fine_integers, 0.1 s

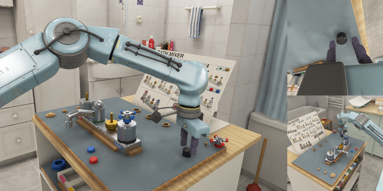R 680 -192 851, 0 0 -100, -34 -94 0, 39. Base. Camera 188 -541 1179, 64 70 -30, 75 -66 4
67950,-19198,85094,30946,-5387,-9,3882,0,0,0

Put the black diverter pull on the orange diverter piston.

67876,-19283,83828,30942,-5390,-2,3882,5,0,1
